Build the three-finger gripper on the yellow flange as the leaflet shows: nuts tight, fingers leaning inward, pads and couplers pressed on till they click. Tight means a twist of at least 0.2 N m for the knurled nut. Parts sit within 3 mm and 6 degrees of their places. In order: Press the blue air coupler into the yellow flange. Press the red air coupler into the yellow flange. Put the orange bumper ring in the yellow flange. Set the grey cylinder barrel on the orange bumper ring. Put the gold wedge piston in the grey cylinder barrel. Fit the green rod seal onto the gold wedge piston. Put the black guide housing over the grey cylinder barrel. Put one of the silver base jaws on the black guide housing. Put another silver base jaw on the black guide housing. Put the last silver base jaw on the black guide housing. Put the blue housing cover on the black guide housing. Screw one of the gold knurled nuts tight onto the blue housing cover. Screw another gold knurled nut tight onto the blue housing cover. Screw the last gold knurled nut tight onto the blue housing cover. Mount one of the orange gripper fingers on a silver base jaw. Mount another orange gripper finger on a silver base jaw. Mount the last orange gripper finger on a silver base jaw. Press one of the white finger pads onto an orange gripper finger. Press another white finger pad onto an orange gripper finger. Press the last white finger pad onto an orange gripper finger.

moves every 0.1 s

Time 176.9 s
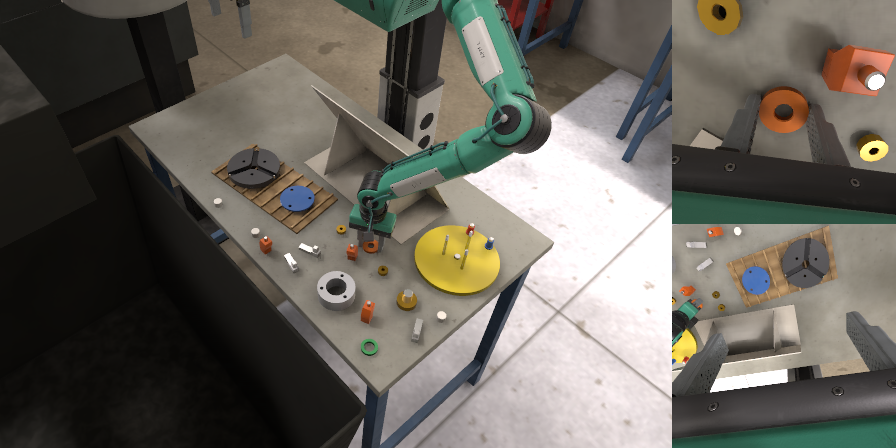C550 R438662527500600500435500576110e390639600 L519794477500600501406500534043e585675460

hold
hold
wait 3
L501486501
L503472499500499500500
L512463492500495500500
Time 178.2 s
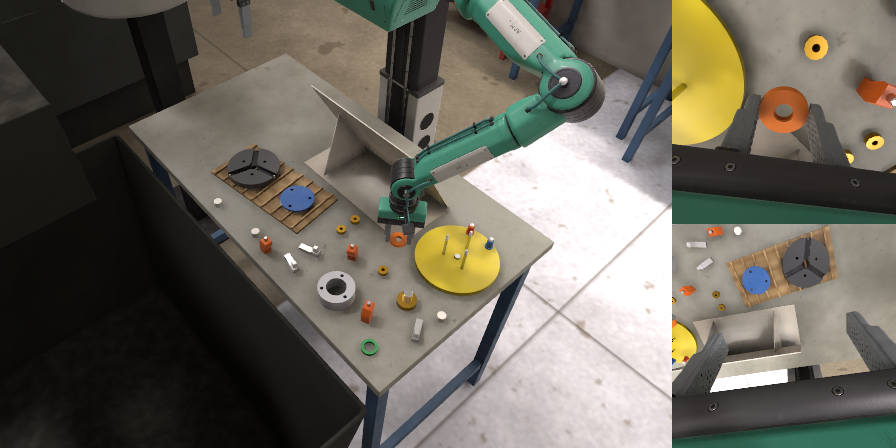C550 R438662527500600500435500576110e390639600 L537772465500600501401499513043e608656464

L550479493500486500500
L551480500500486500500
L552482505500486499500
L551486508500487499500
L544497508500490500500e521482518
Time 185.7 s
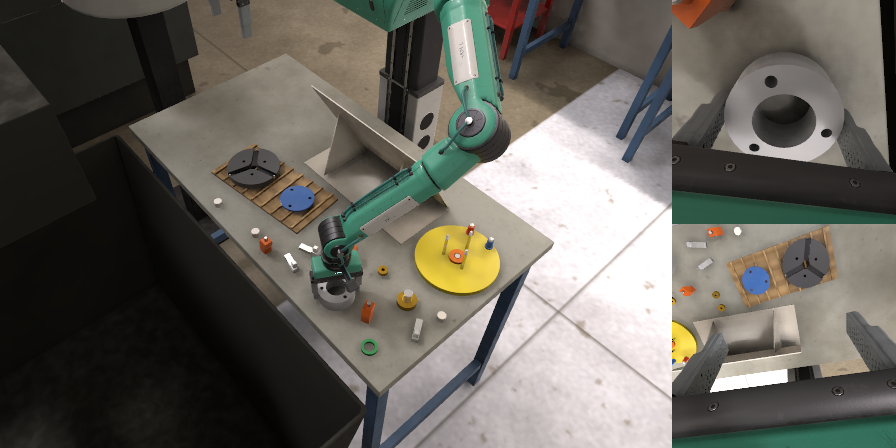C550 R438662527500600500435500576110e390639600 L495791439500600501402500480093e567678458

L500498501500500500490
L500498501500500500490
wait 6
L500497502
hold
hold
L502485502
L505473504
L517465507499502500500
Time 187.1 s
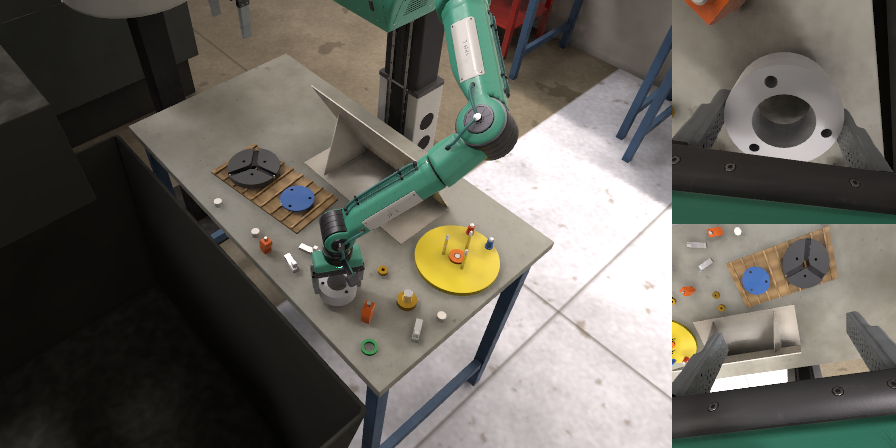C550 R438662527500600500435500576110e390639600 L497785440500600501402500481093e570675457

L530465512500504500500e533475496
L540468515500506500500e539474499
L546474517500508500500
L549479518500508499500
L549482518500508499500
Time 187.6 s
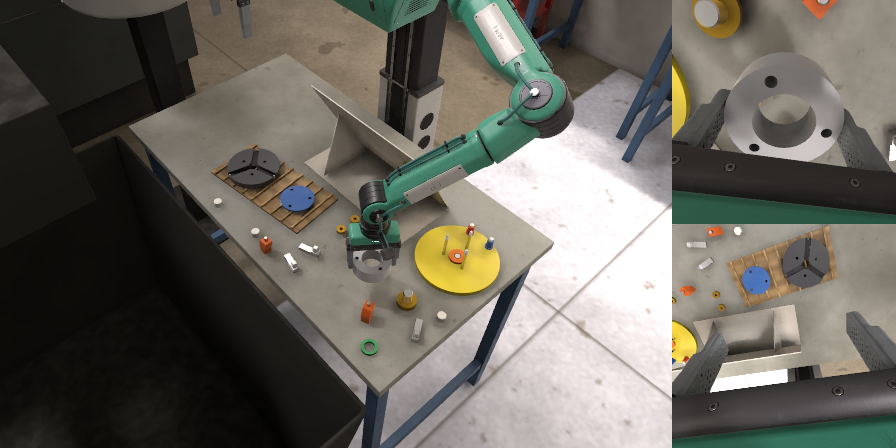C550 R438662527500600500435500576110e390639600 L519771448500600500400500493093e592662458

L549483519501508500500
L549483519501508500500
L549483518500509500500
L549483518500509500500
L549483518500508500500
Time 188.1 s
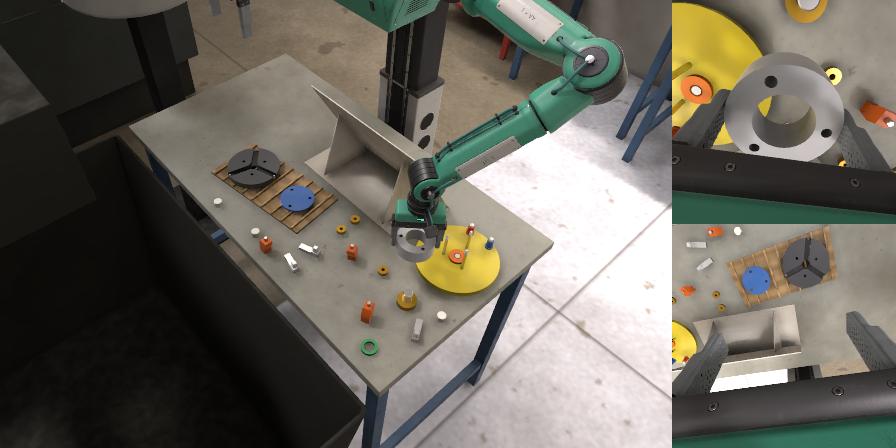C550 R438662527500600500435500576110e390639600 L546763457500600501400499509093e615650467

L549483518500508500500
L549486518500508499500
L548490518500508499500
L543497516500506500500
L536505513500503500500e513491514
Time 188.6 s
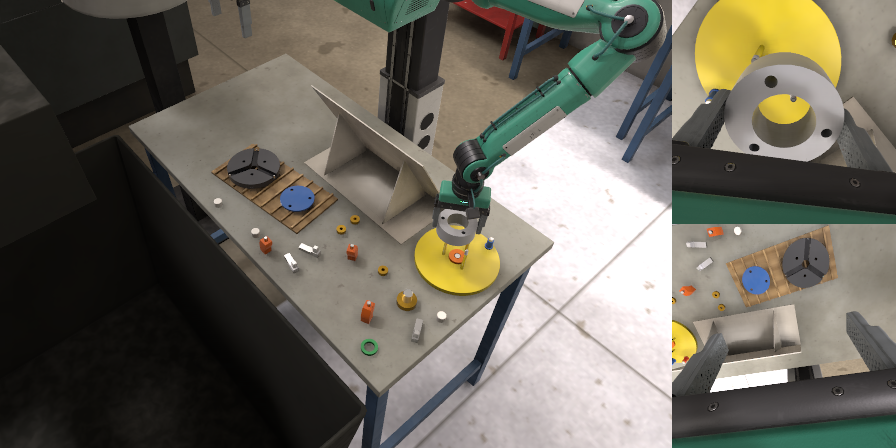C550 R438662527500600500435500576110e390640600 L570759465500600500402500522093e631637480

L521512509
L508515504500501500500
L502510502
hold
hold
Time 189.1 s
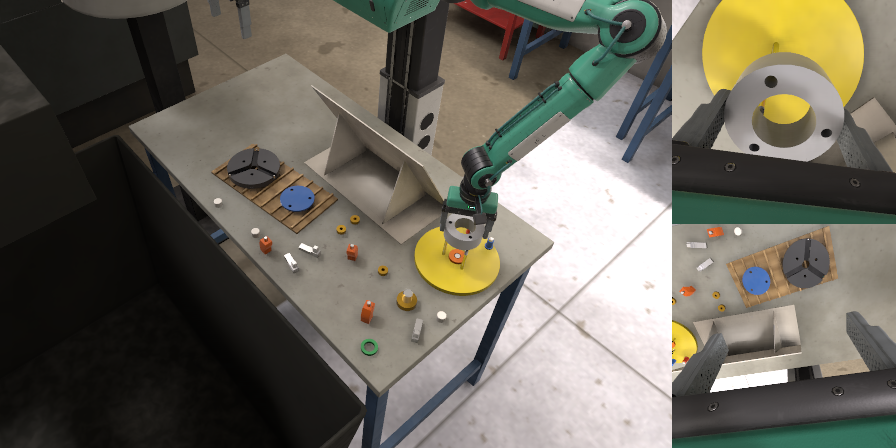C550 R438662526500600500435500576110e390640600 L574765466500600501403500523093e632638480

hold
hold
hold
L500498501
hold
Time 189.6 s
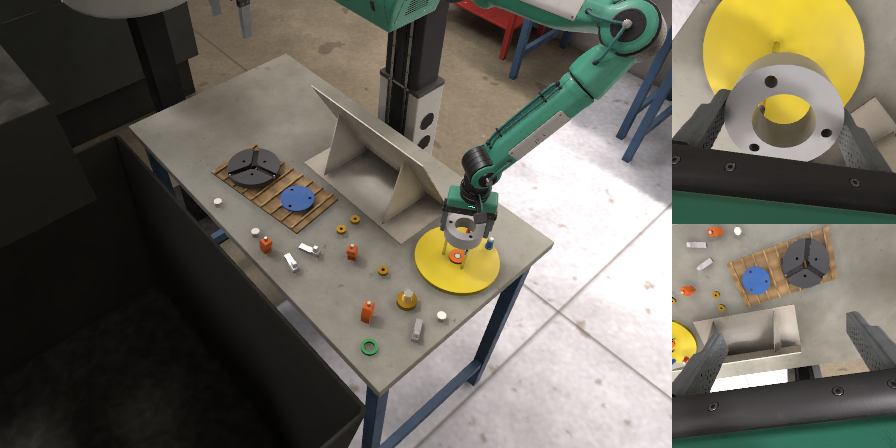C550 R438662527500600500435500576110e390640600 L574765466500600501403500523093e632638480

hold
L500498502
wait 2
L500504501
L500509500
L500508501
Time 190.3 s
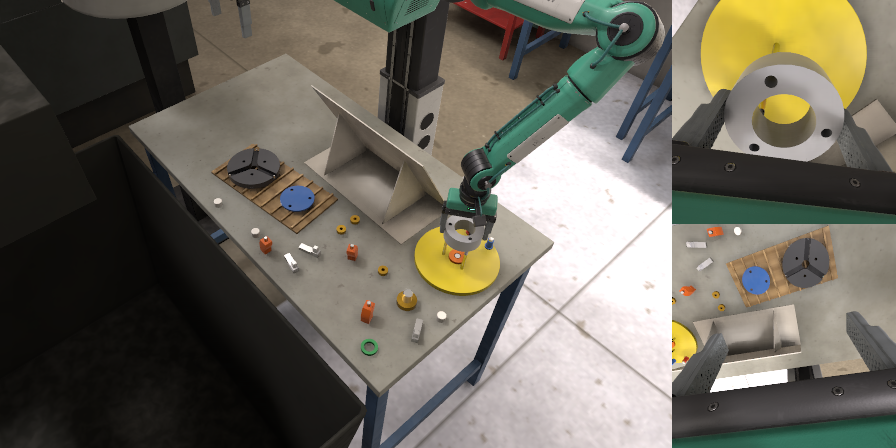C550 R438662527500600500435500576110e390640600 L574768466500600501403500523093e630639479

L500505501
L501504502
L500506502
L500507502
L500507501
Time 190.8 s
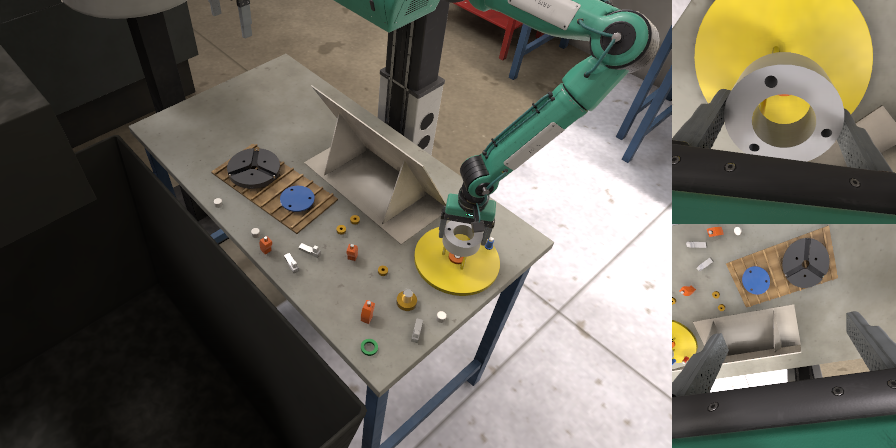C550 R438662527500600500435500576110e390640600 L574772466500600501403499523093e628641477

L500503501
hold
hold
hold
hold
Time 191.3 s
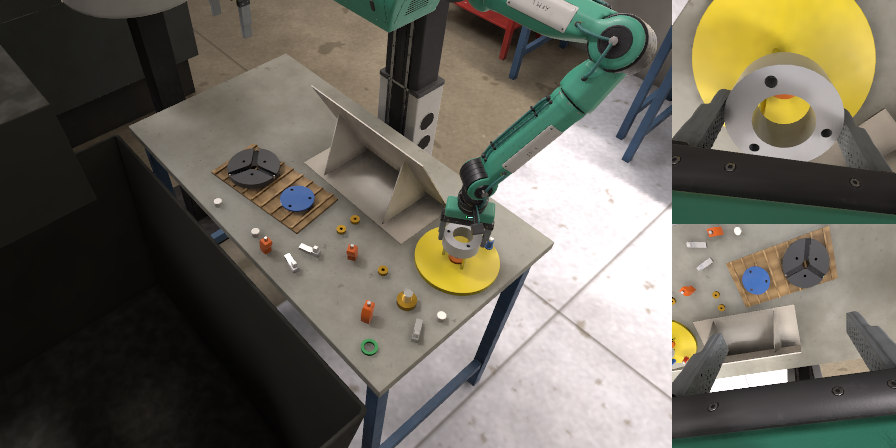C550 R438662527500600500435500576110e390640600 L574773466500600501403500523093e627642476

L500504502
L500510502
L500514502
L500514501
L500513501
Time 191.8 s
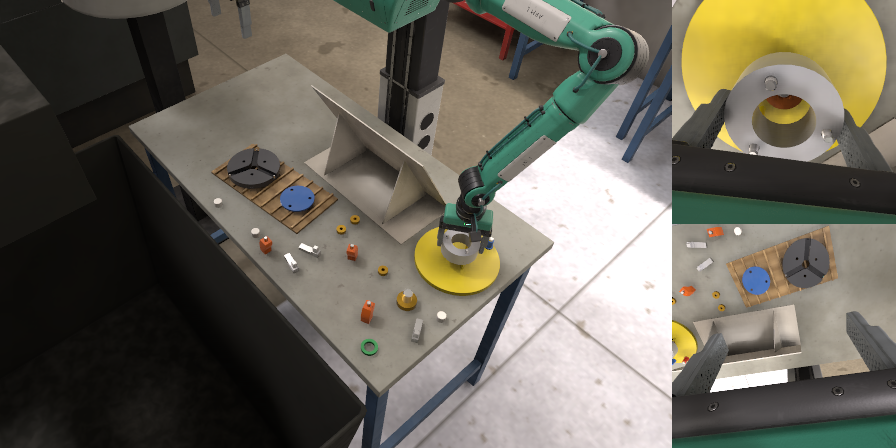C550 R438662527500600500435500576110e390640600 L574781466500600501403499523093e624646473

L500512502
L500512502
L500512502
L500509501
L500505502
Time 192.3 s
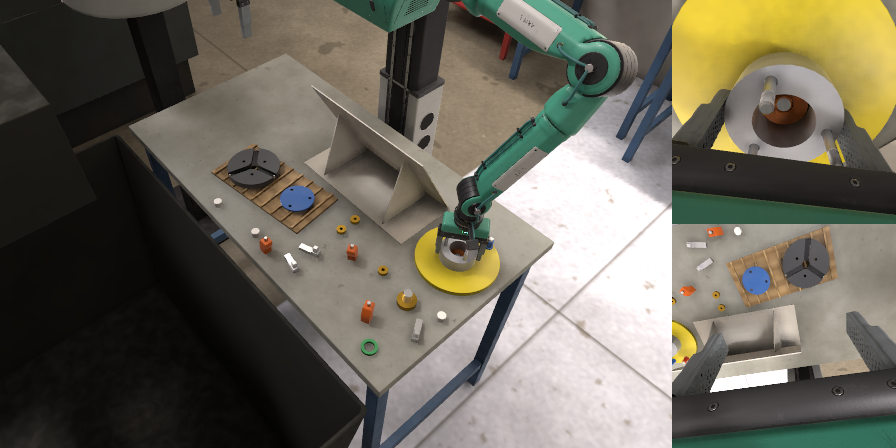C550 R438662527500600500435500576110e390640600 L574788466500600501403500523093e619651470

hold
hold
hold
hold
L500500502499500500514
L500500502499500500510
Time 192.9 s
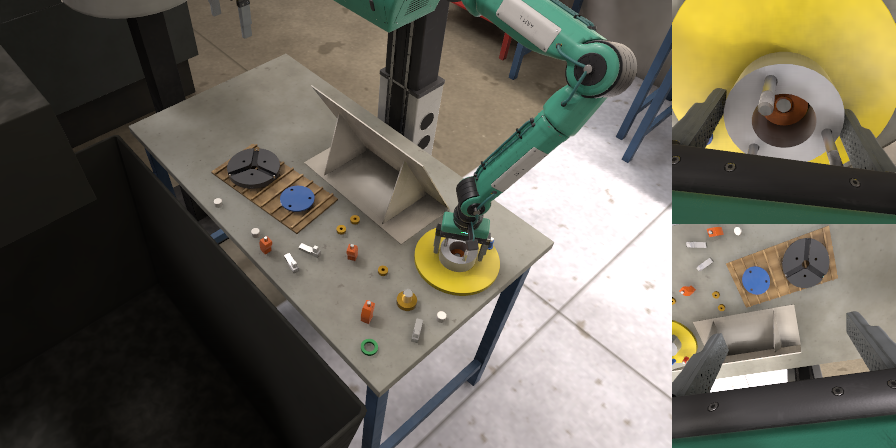C550 R438662527500600500435500576110e390640600 L574788466500600500403500523108e619651470

hold
hold
L500492501
L500479501
L501465501
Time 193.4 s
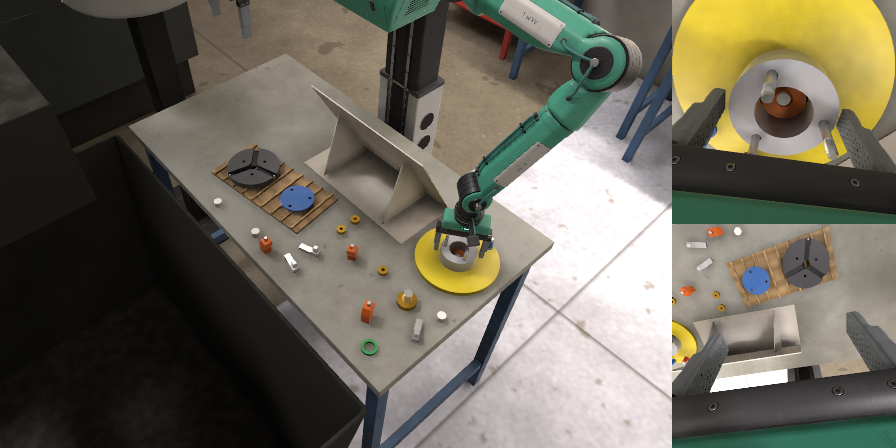C550 R438662527500600500435500576110e390640600 L574782466500600500403500523103e621649471

L501456502
L497457499500500500460
L489464493501500500460
L479476483501500500460
L468487472500500500473
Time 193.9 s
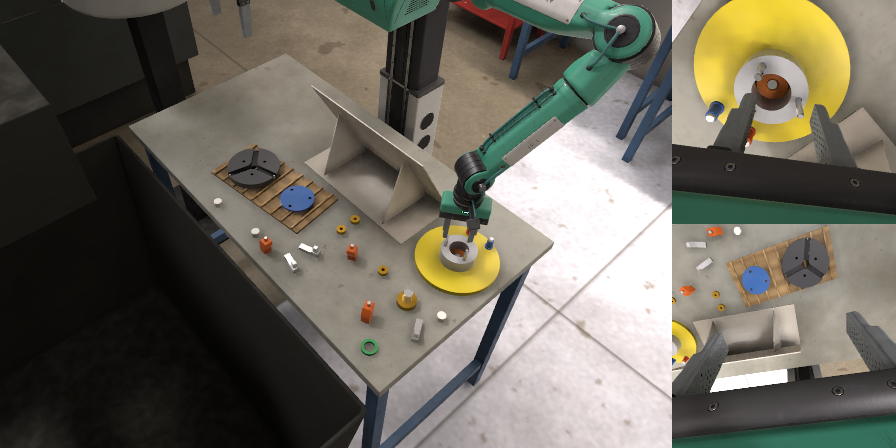C550 R438662527500600499435500576110e390640600 L568765461500600500403500523043e629640478

L461496466
L459500464
L460504465
L461507466e465520477
L463512468e462519478
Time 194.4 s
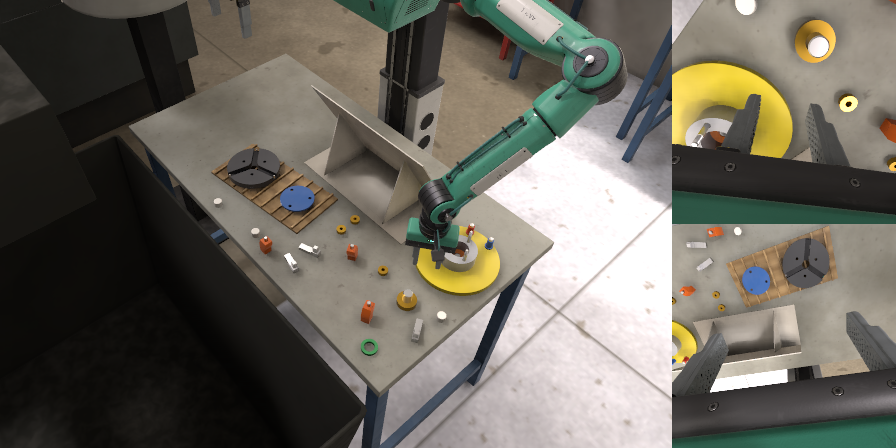C550 R438662527500600500435500576110e390640600 L547767441500600501403500523042e615650467

L468516472e463518481
L479521482
L489521491
L497515498
L501506501
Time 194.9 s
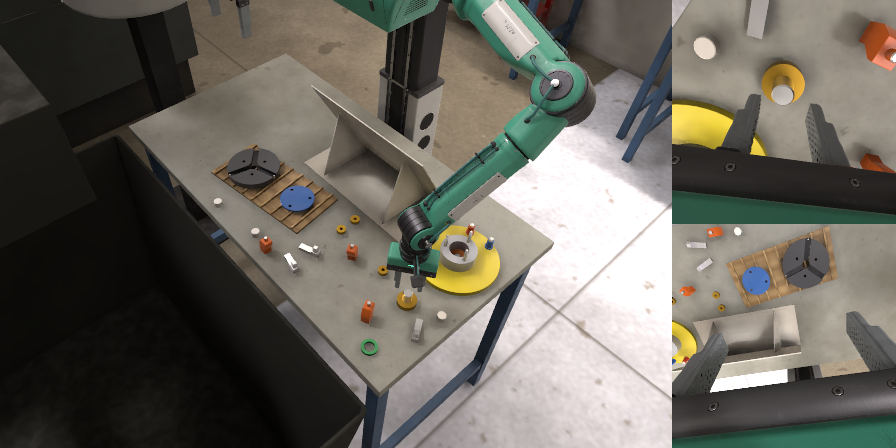C550 R438662527500600500435500576110e390639600 L539777434500600501403500523042e602658461

hold
hold
hold
L499510501
L499520501500499500500
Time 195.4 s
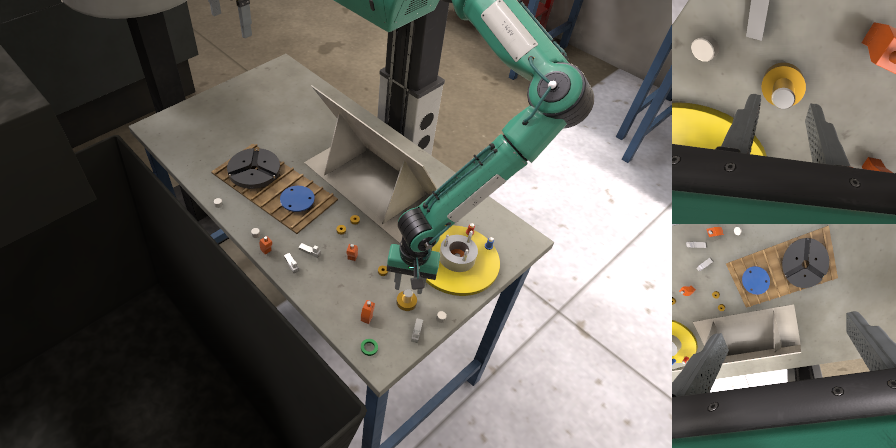C550 R438662527500600500435500576110e390639600 L538780434500600500403500523042e601659461

L500522501
L501517501
L501509502
hold
hold
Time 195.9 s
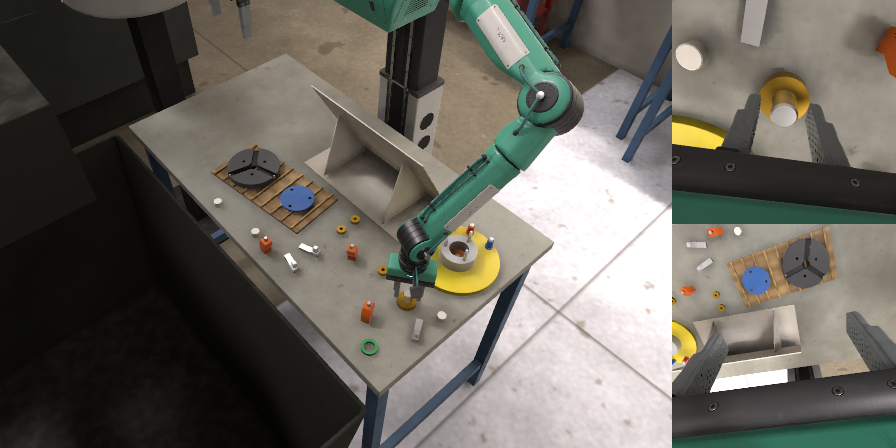C550 R438662527500600500435500576110e390639600 L539787434500600501403500522042e597663460

L499499502500500501460
L499499501500500501460
L500499501500500500461
hold
hold
hold
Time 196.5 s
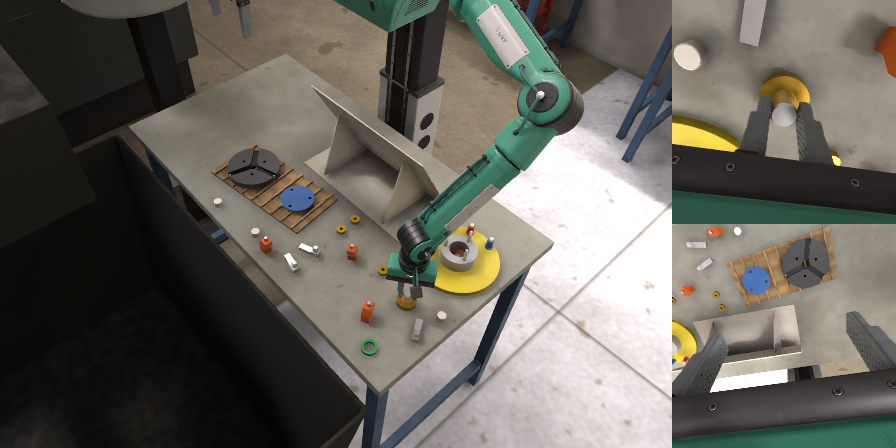C550 R438662527500600500435500576110e390639600 L539787434499600501402499522023e597663460

L501485502
L502471503500499500500
L506457507499496500500
L512450513500492500500
L521452521500489500500
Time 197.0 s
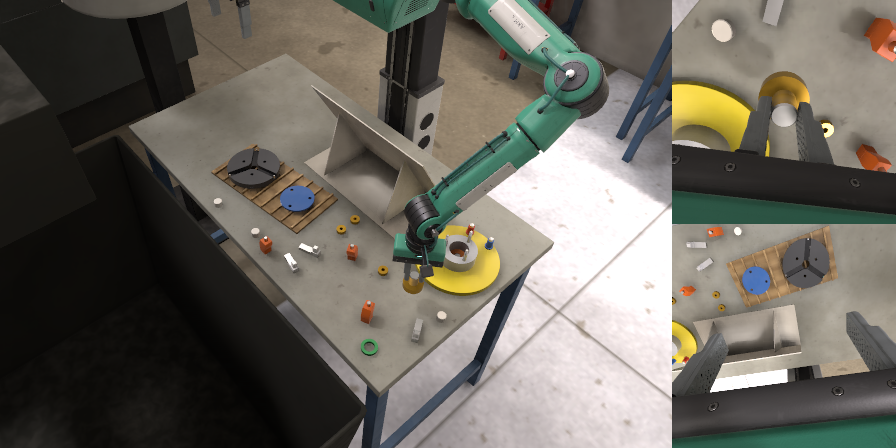C550 R438662527500600500435500576110e390639600 L542769437500600500401500514023e607655463

L528461528500488500500
L534471533500488500500
L538479536501487500500
L539486538501487500500
L539491538500488500500
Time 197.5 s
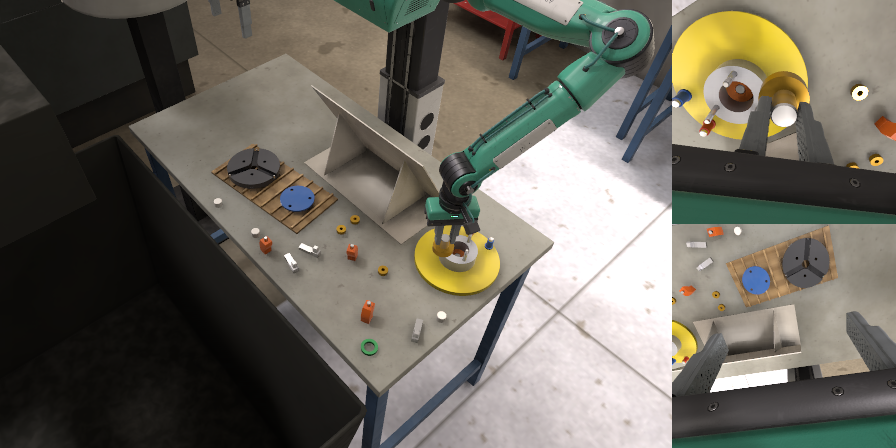C550 R438662527500600500435500576110e390639600 L561757455499600500400499491023e627641476

L537497536500490500500e523484522
L533504532500491499500e515489516
L522515522500494500500e503500504
L512524512
L504525505
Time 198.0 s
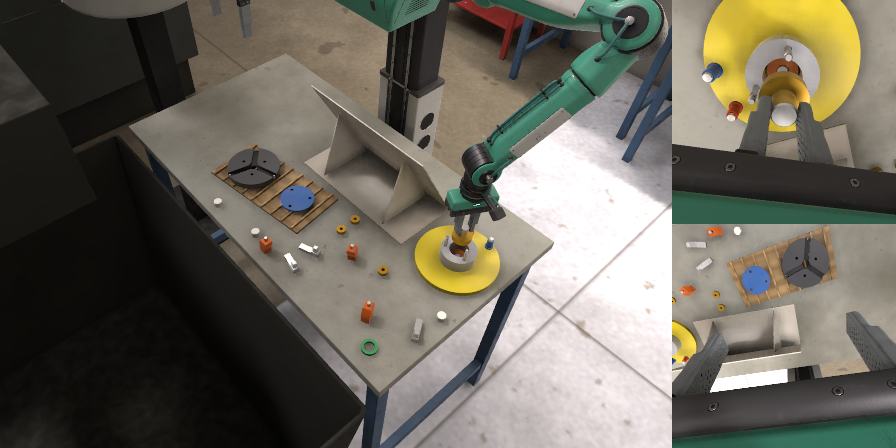C550 R438662527500600500435500576110e390640600 L574765466499600500402499480023e633637481

L501521502501500499500
L501511501
hold
L501497503499500500500
hold
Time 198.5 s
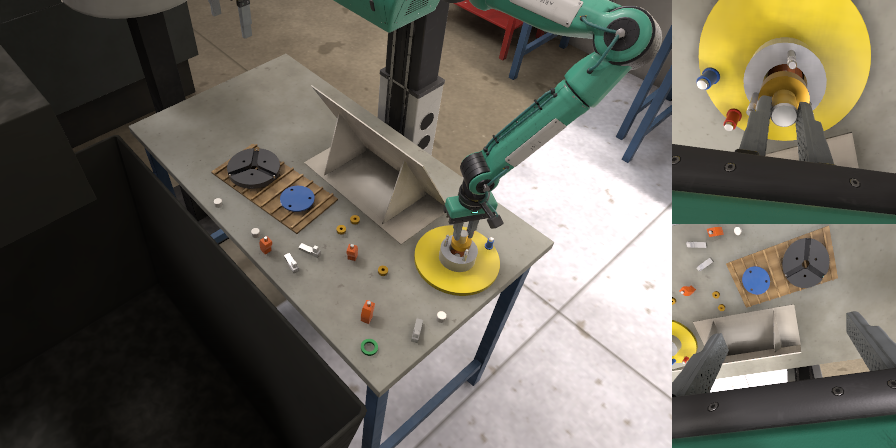C550 R438662527500600500435500576110e390640600 L574769466500600501402500480023e629640478

hold
L499504500
L499510500499500500500
L499510501
L500506502
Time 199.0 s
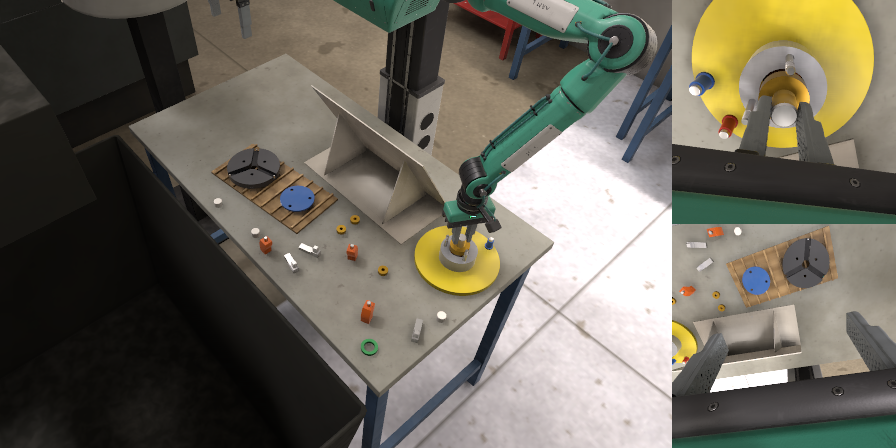C550 R438662527500600500435500576110e390640600 L573773466500600500402500480023e627642476

L501503502
L501502502
hold
hold
hold
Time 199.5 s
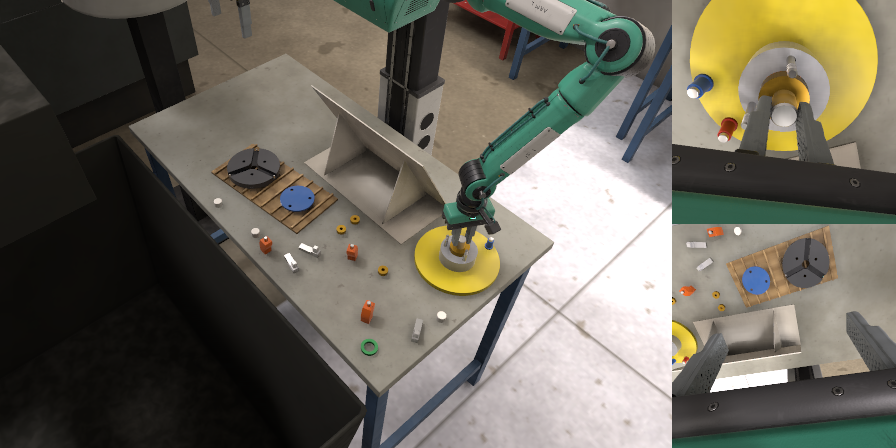C550 R438662527500600500435500576110e390640600 L574775466500600500402500480023e626643475

L500503502
L500509502
L500511502
L500510502
L500507502
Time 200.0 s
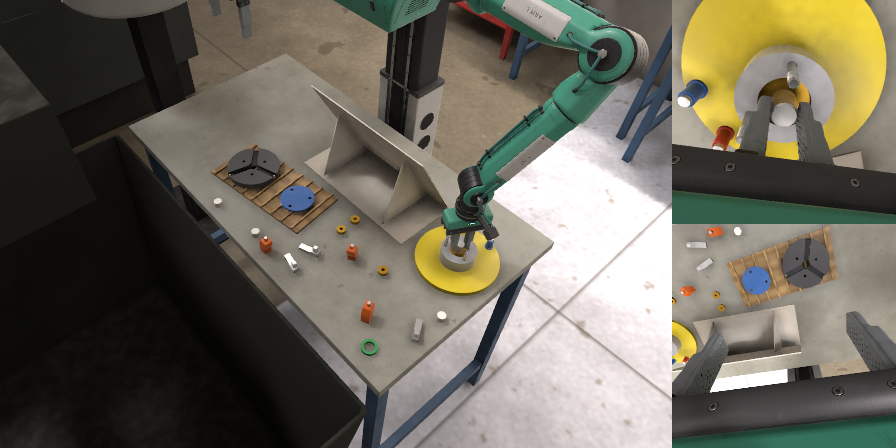C550 R438662527500600500435500576110e390640600 L574780466500600500402500480023e624646473

L500504502
hold
hold
L500500502500500500514
L500500502500500500509
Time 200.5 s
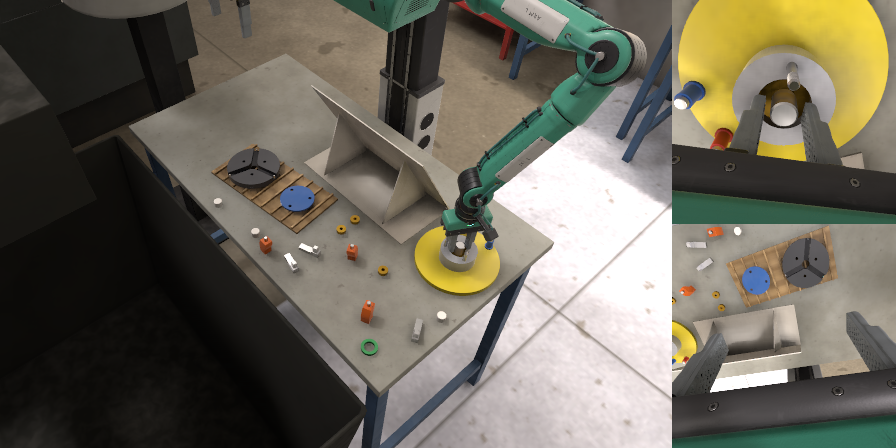C550 R438662527500600500435500576110e390640600 L574781466500600500402500480036e623647473

L500500501
hold
L500492501
L500479502
L500468501500500500524
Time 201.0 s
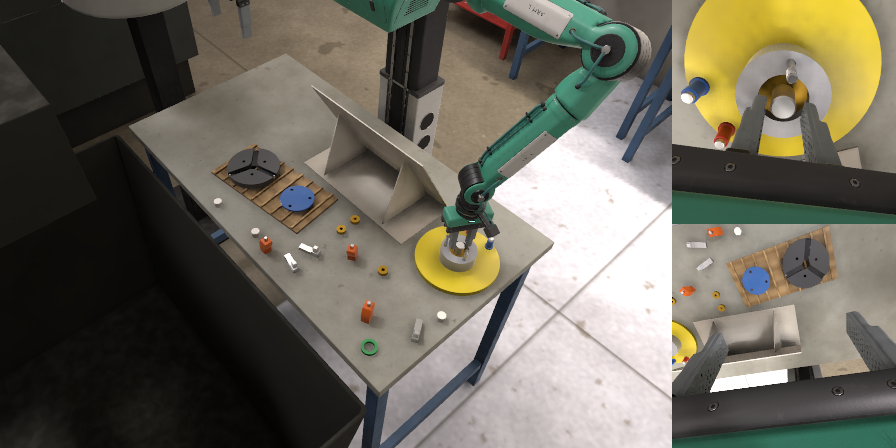C550 R438662527500600500435500576110e390640600 L573776466500600500402500480032e625645474

L498463500
L490466492
L480476481
L471487471
L466496464
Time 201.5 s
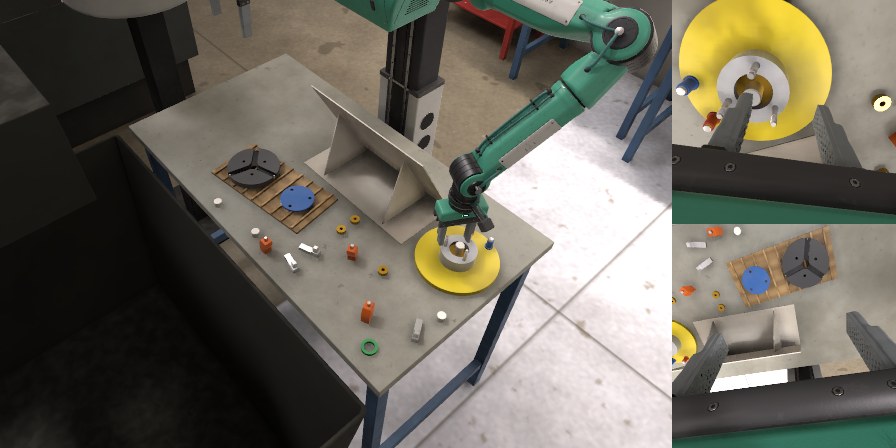C550 R438662527500600500435500576110e390640600 L564763456500600500402500480056e628641477

L463501462
L463503462
L464504463e468518478
L464505463e464517478
L463505462e461517479
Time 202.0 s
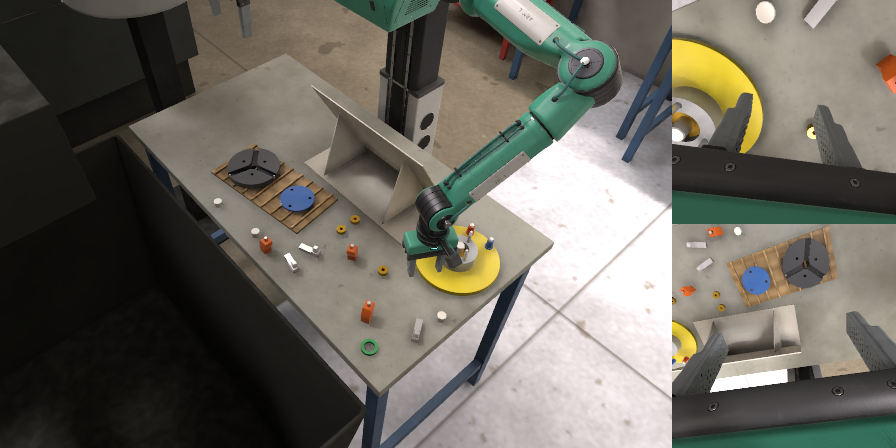C550 R438662527500600500435500576110e390639600 L545766435500600500402500480056e613651466

L463506462e460518481
L463506462e457518482
L463506462
L464508462
L465511463
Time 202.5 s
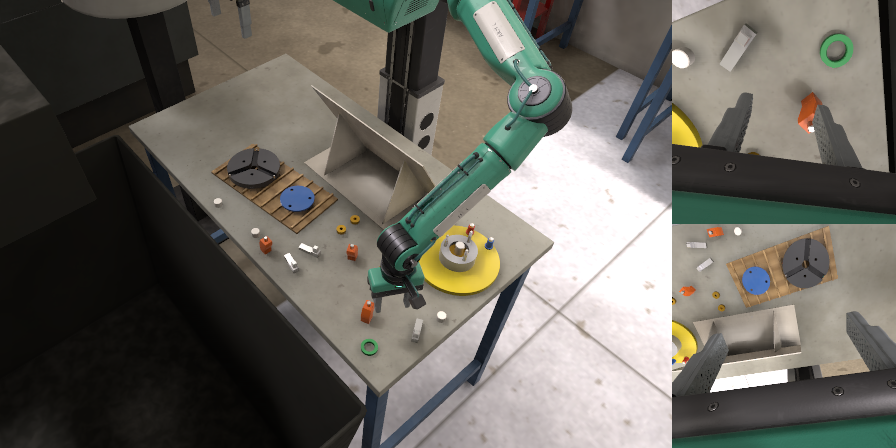C550 R438662527500600500435500576110e390639600 L525771414500600501402500480056e591660457

L468515467
L474520473
L482522481
L492521491
L498514498e482512502
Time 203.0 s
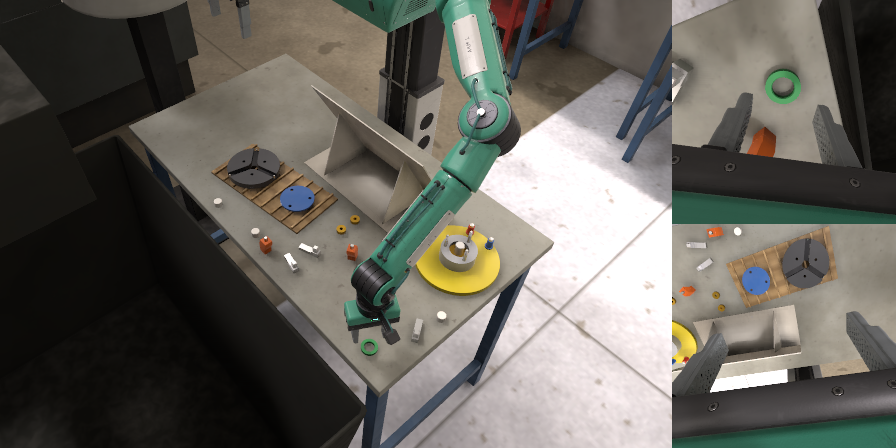C550 R438662527500600500435500576110e390639600 L514782403500600501402500480056e570672456

L501506501e490505501
Le494502500
L501499502500500500500
hold
hold
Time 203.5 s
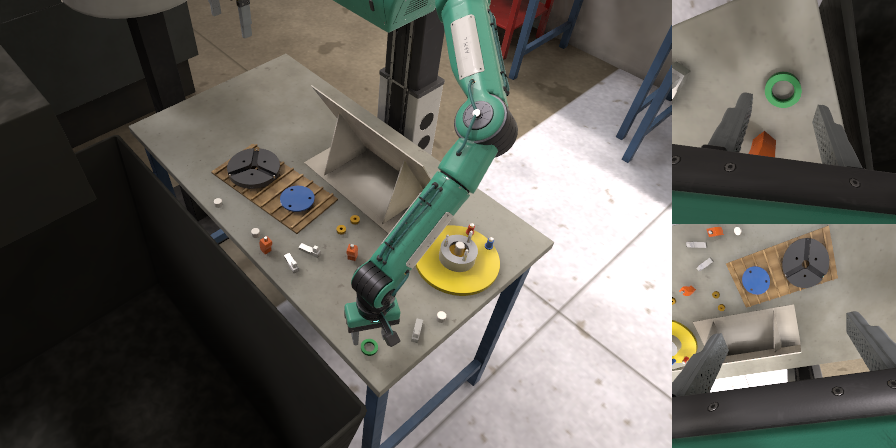C550 R438662527500600500435500576110e390639600 L514783403500600500402500480056e568673456

L501505502
L501511502
L500516502
L500517502
L501514502500499500500
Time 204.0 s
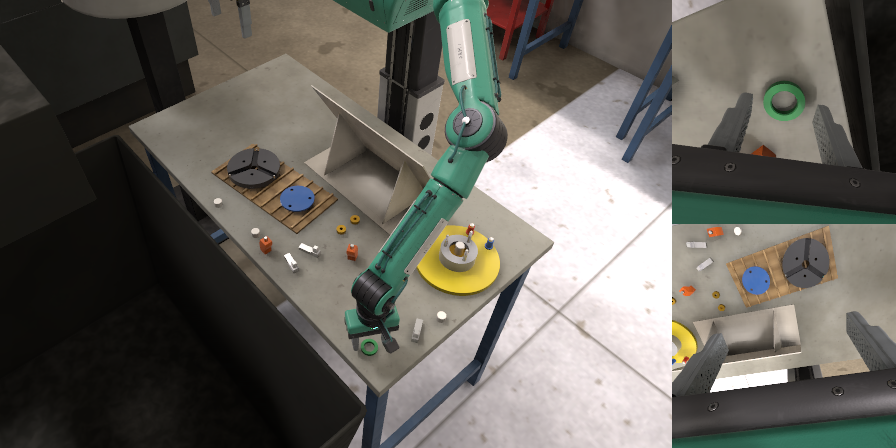C550 R438662527500600500435500576110e390639600 L515791403500600501402500480056e565678458

L500509501
L500504501
L500500502
hold
L501498502499500500460
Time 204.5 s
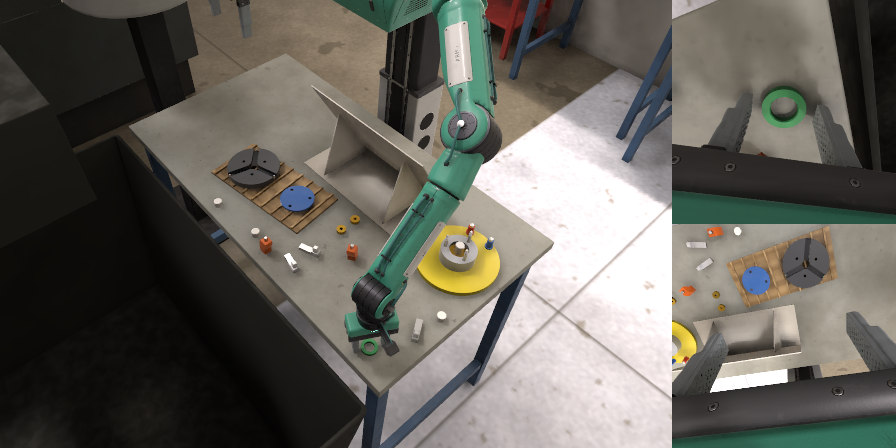C550 R438662527500600500435500576110e390639600 L515793403500600501402500479056e563680458

L500498502500500500460
L500498501500500500460
L500498502500500500490
L500498502500500500490
L500498502500500500490
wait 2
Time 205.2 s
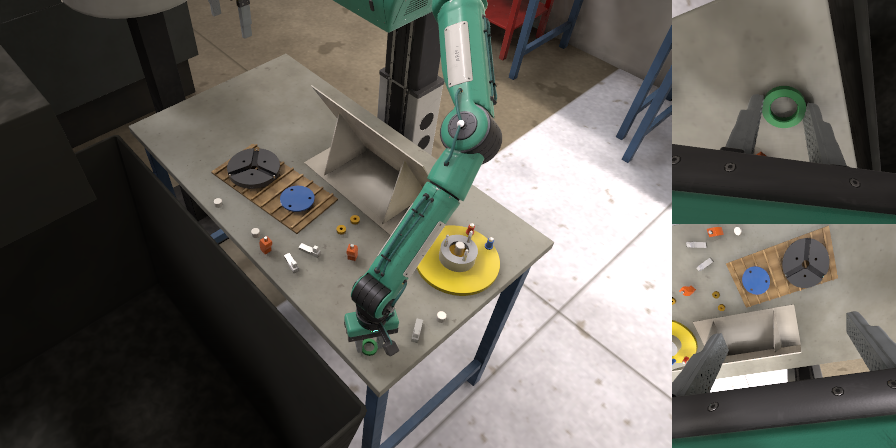C550 R438662527500600500435500576110e390639600 L514793403500600501402500479038e563680458

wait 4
L501498501
hold
hold
L500498502
hold
L500495502
L501484503
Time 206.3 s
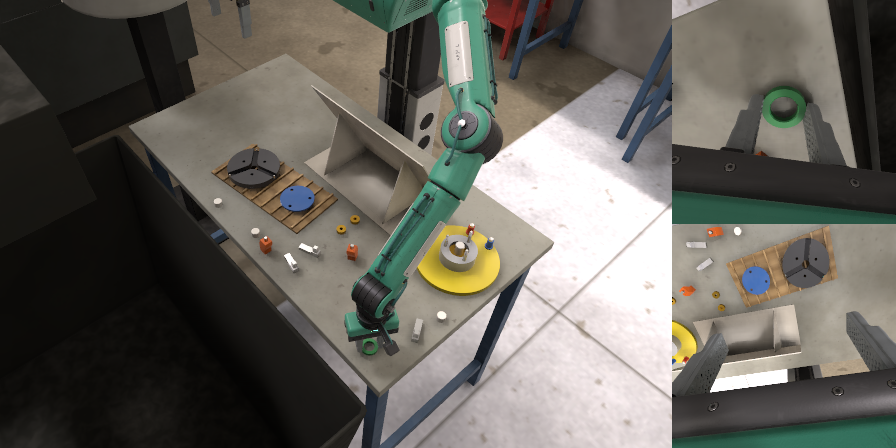C550 R438662527500600500435500576110e390639600 L515792403500600501402500479038e563680458

L503471504
L511461512e529469492
L519458522
L528464531
L533472537
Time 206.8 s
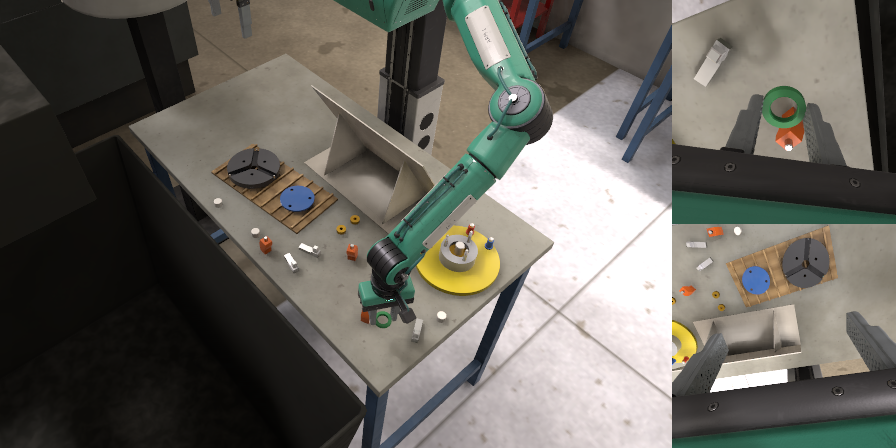C550 R438662527500600500435500576110e390639600 L524774412500600500402500479038e583664456

L536480540
L537485542
L538488542
L538489542
L538490543
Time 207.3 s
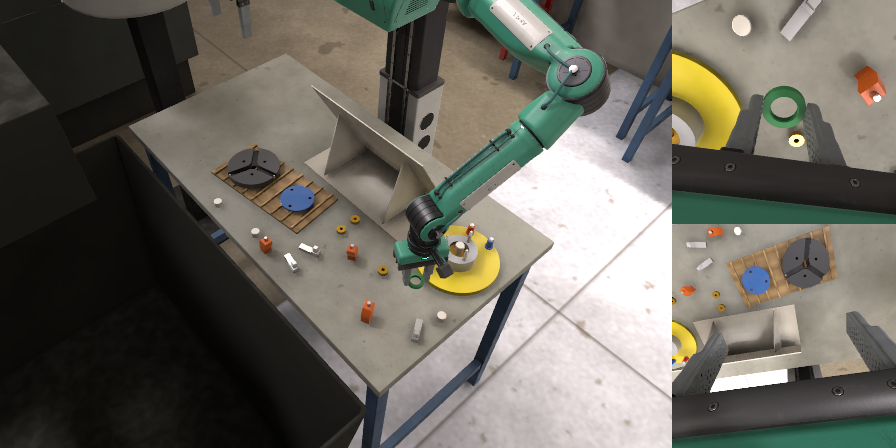C550 R438662527500600500435500576110e390639600 L543766433500600500402500479038e608653463

L538489543
L539489542500501500500
L538490542
L538493543
L538496541e526483521
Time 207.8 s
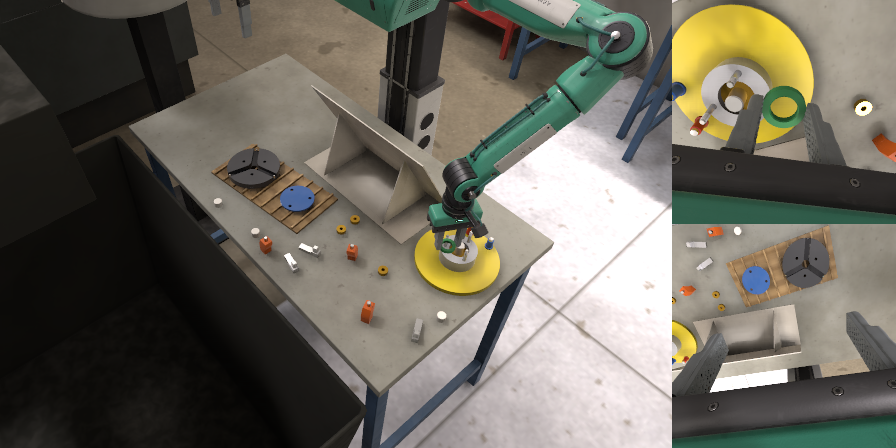C550 R438662527500600500435500576110e390639600 L564762455499600500402499480038e626642475

L534503537e519490516
L528510531
L517515519
L508518509
L501512503500500499500
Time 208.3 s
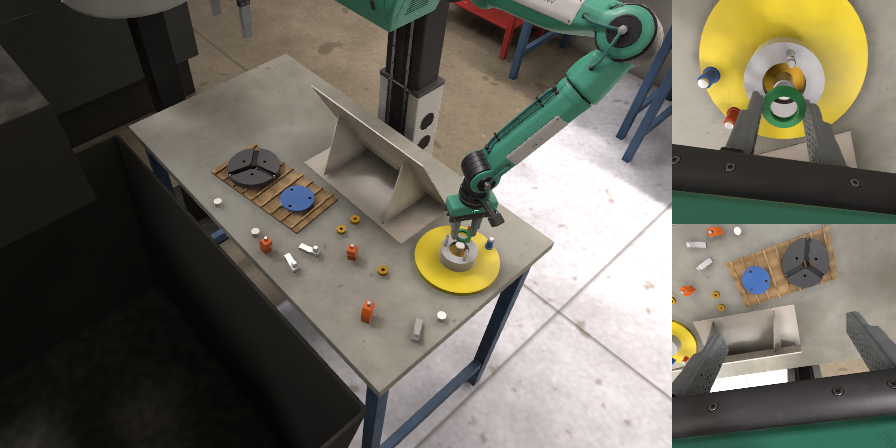C550 R438662527500600500435500576110e390640600 L574769466499600500402500480038e630640479

hold
hold
hold
L501506502
L500514501
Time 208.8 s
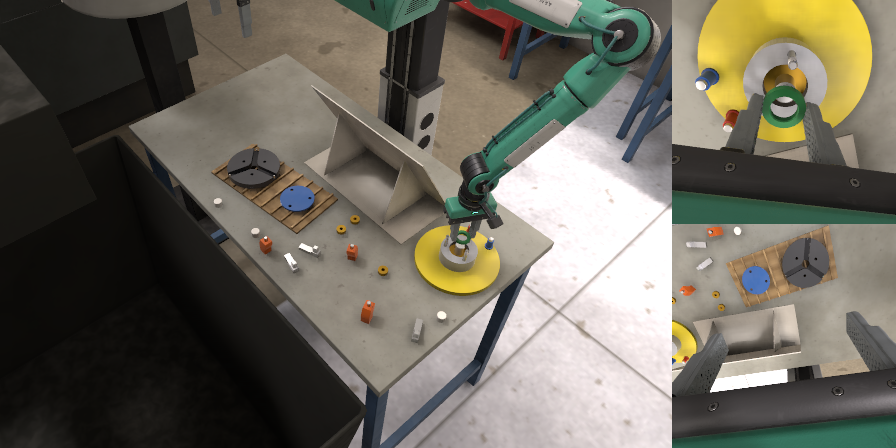C550 R438662527500600499435500576110e390639600 L574771466500600500402500480038e629641478

L500515500
L500511500
L500507501
L500504502
L500505502
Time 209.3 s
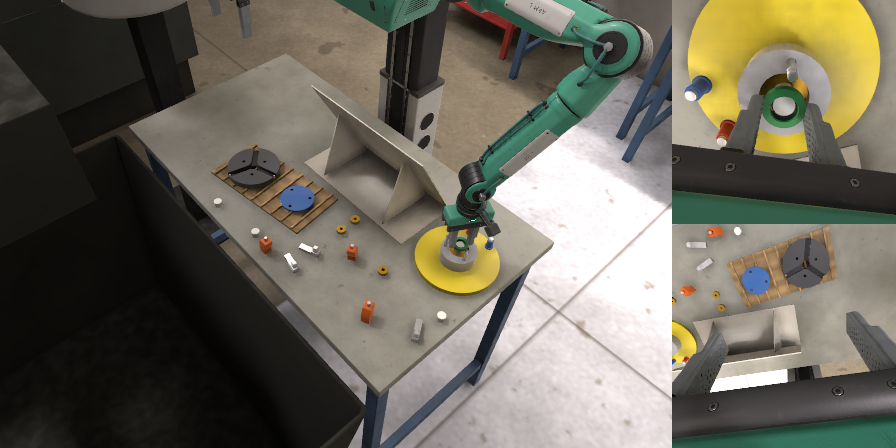C550 R438662527500600500435500576110e390639600 L574777466500600500402500480038e625644475

L500508502
L500511502
L500511501
L500506501
hold
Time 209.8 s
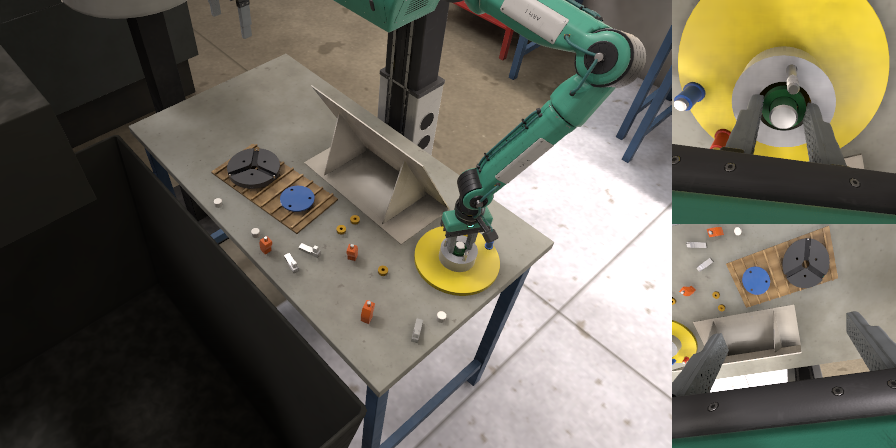C550 R438662527500600500435500576110e390639600 L574781466500600501402500480038e622647472

hold
L500499502500500500514
L500499502500500500509
hold
hold
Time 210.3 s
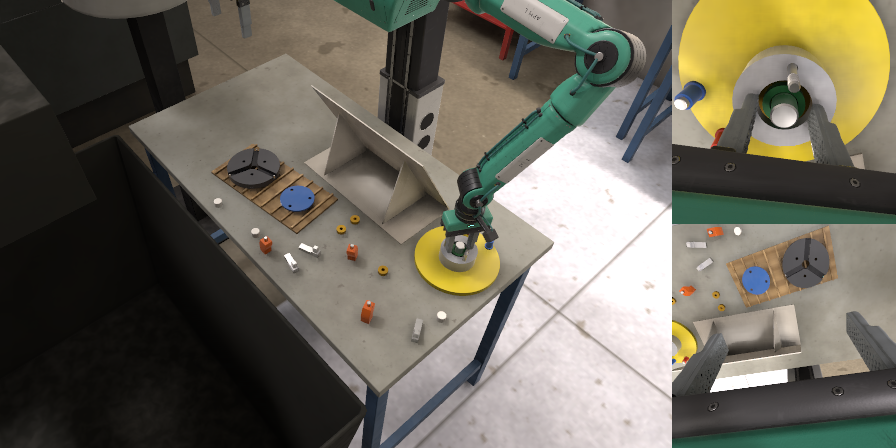C550 R438662527500600500435500576110e390639600 L574781466500600501402500480047e622647472

L500497501
L501486501
L500473502500500500528
L498464502
L493460501
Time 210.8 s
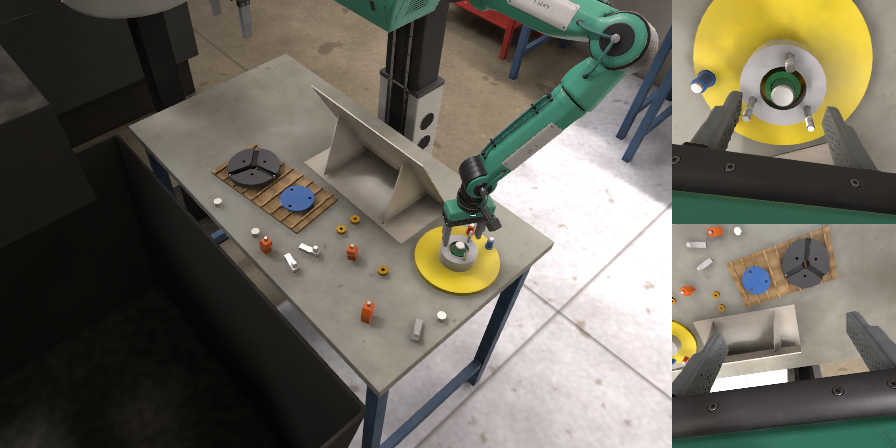C550 R438662527500600500435500576110e390639600 L573770466500600501402500480075e628642477

L479464500500499500500
L464472498500497500500
L453481496500495500500
L448487496500494500500
L447491499500493500500
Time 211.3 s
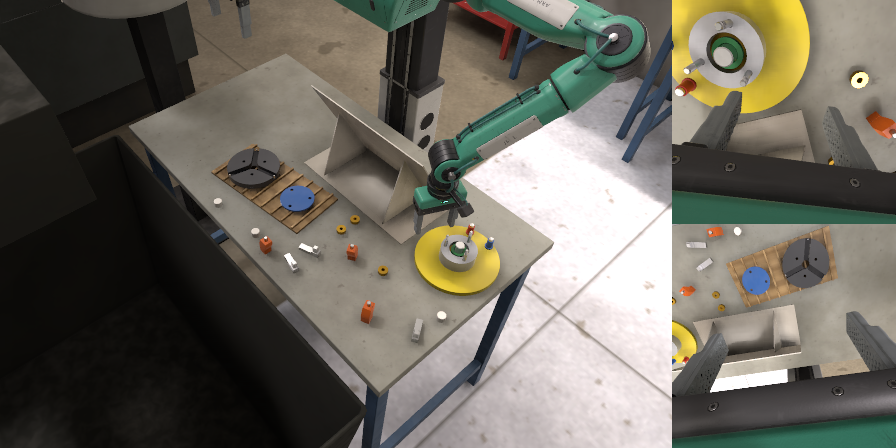C550 R438662527500600500435500576110e390640600 L552758464500600500404500473075e625643474

L447493502500492500500
L447495509500492500500e463518475
L448497515500491500500
L450498520499491500500
L454501527500492500500
